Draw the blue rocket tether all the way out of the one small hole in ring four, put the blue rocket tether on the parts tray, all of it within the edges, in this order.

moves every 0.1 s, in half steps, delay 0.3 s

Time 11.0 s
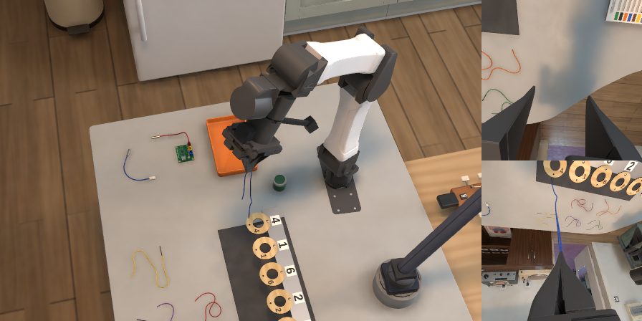C556 R499787440457584468564503423000 L494835324502600501514501401075

hold
hold
hold
hold
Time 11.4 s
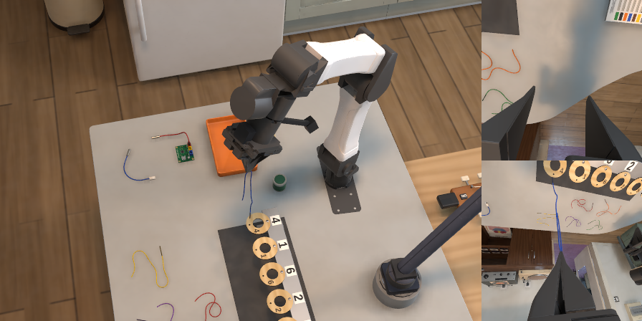C556 R499787440457584468564503423000 L494835324502600501514501401075

hold
hold
hold
hold
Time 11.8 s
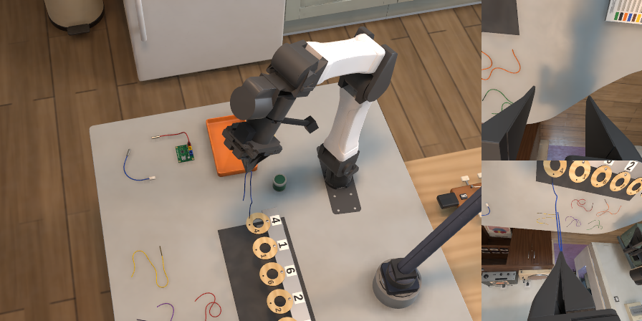C556 R499787440457584468564503423000 L494835324502600501514501401075

hold
hold
hold
hold
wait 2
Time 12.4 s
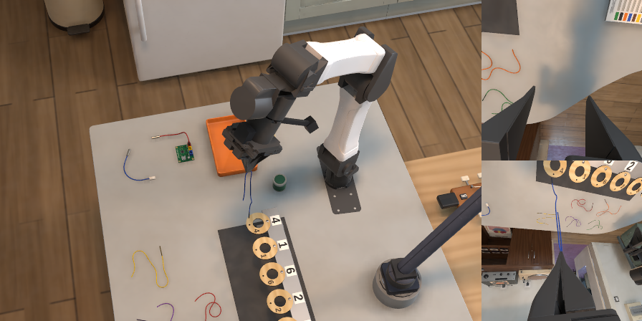C556 R499787440457584468564503423000 L494835324502600501514501401075

hold
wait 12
R502494516498506501500
R502498533496510501500
R503502554497514499500
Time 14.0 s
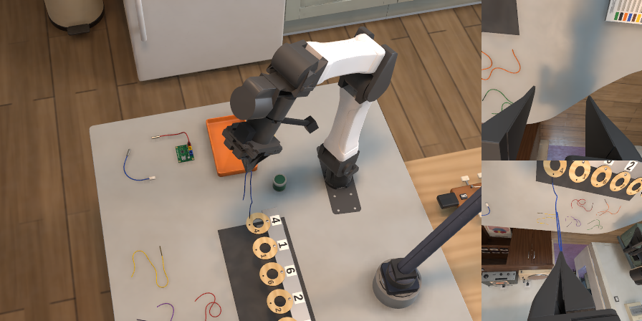C556 R499787440457584468564503423000 L494835324502600501514501401075

R500508570499514498500
R498512586499516498500
R498516599499516496500
R497516606499516498500
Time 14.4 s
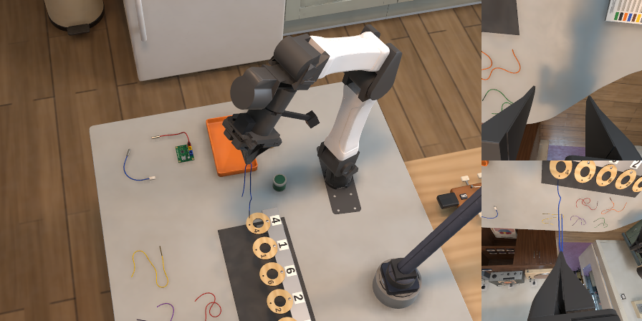C556 R498787448454584471557503418000 L494835324502600501514501401075

R497516608499516498500
R498524605502518495500
R499534601502518489500
R498546592504518482500
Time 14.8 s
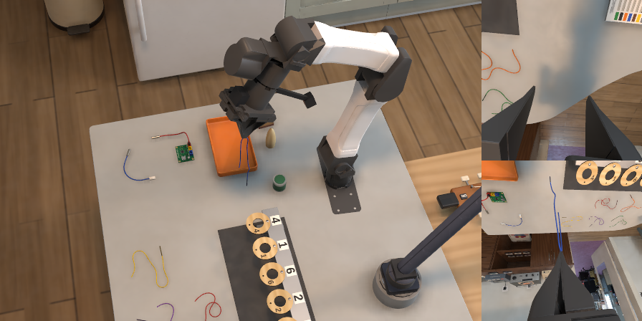C556 R497789467452584476548502412000 L494835324502600501514501401075

R497554584504520475500
R492564577502520471500
R492570571500520470500
R493574560500522470500
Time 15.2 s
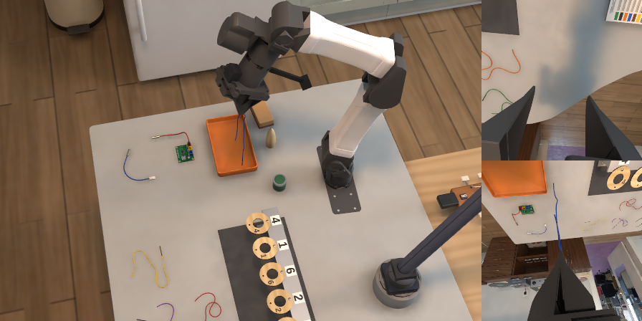C556 R495796485456589485536502407000 L494835324502600501514501401075

R492576554501522474500
R492576548502522478500
R494578547503522480500
R493582543501524480500
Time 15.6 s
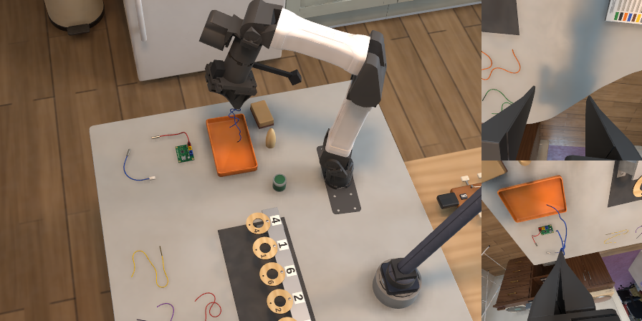C556 R494809497471595490522497403000 L494835324502600501514501401075

R492584541502524482500
R493584539502524482500
R496586536503522484500
R495588534503522484500
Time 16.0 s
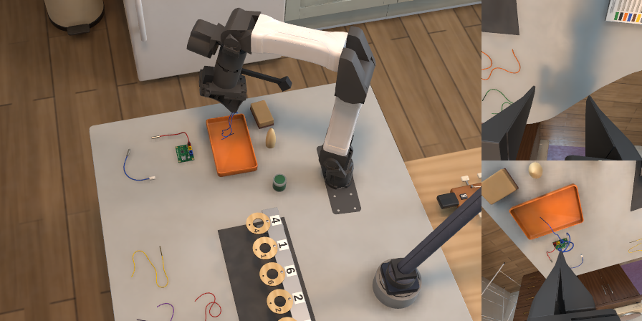C556 R492822504480598495509496400000 L494835324502600501514501401075

R497588531503522484500
R497588531503520484500
R500588530503520486500
R502582527503518486500
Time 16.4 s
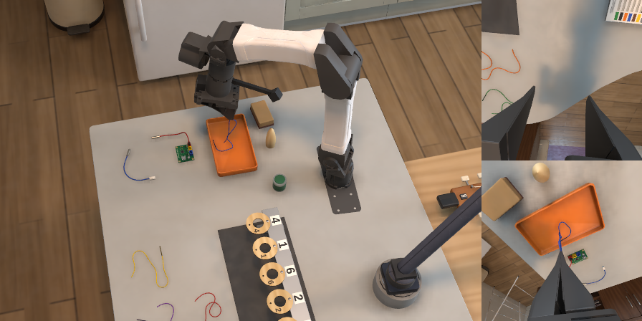C556 R490837510488599498495498400000 L494835324502600501514501401075

R503574525501518487500
R503558518502516489500
R502544512502516489500
R505526507
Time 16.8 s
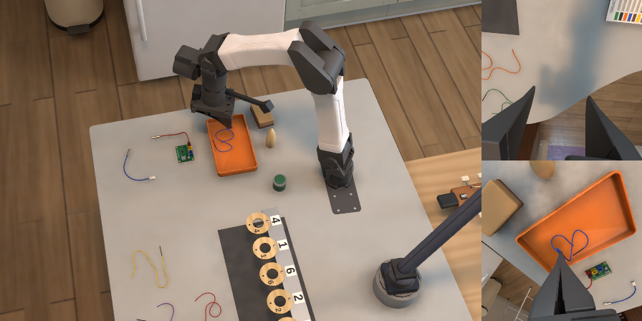C556 R489851515496600501485500401000 L494835324502600501514501401075

R504516505
hold
hold
R501506504502502499532
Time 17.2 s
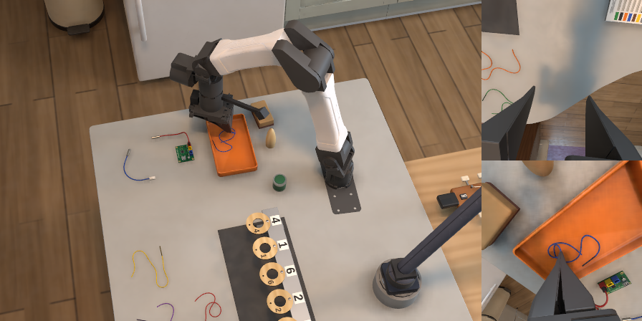C556 R490856516500600504476504403000 L494835324502600501514501401075

hold
hold
R503506503
R503496503
R503480503
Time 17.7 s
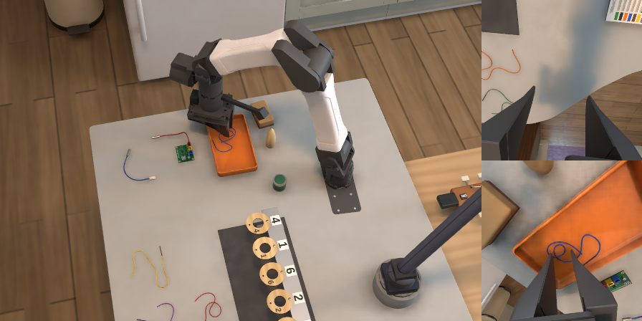C556 R489856516499600502479502402032 L494835324502600501514501401075

R501454502
R498422505
R494402507503504503500
R494396507
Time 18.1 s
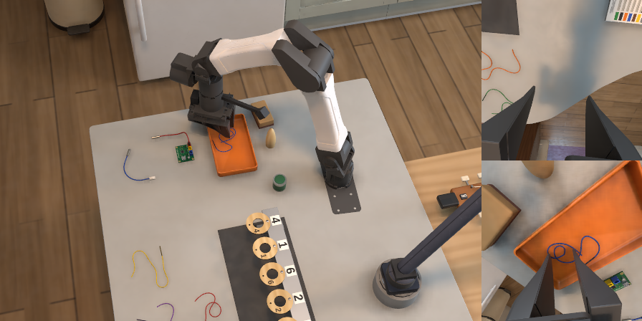C556 R490854516502600501479501402032 L494835324502600501514501401075

R496408506503502503500
R500430506
R502452506
hold
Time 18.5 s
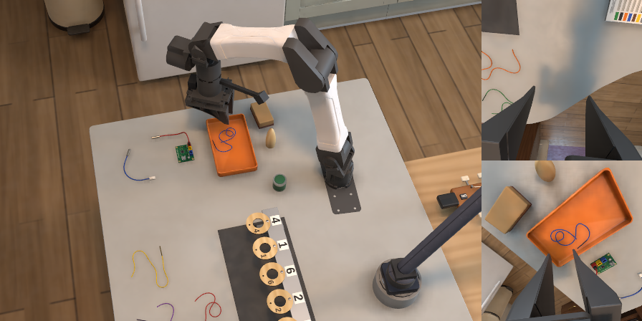C556 R489838516502600501478501402032 L494835324502600501514501401075

hold
hold
hold
hold
